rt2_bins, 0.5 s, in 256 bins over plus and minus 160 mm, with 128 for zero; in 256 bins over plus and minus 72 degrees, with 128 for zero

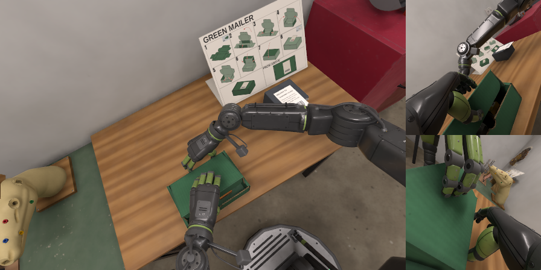R 553 31 56, 3 17 -98, 16 97 18, 77, tips 14 1 124, 23 93 125, 6 93 125, -10 41 64, -22 40 58. L 429 51 124, 33 -32 -89, -65 61 -46, 55, tips 14 -12 125, 21 -82 125, 4 -82 125, -13 -83 121, -28 -85 109. Base. Camera 291 74 729, 46 -15 -88, -58 -80 -17

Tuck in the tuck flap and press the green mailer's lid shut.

0 128 128 128 128 128 128 48 128 128 128 128 128 128 128 128 128 128 128 128 128 128 128 124 128 110 138 139 134 138 128 129 128 128 128 128 128 128 128 128 128 128 128 128 128 128 128 128
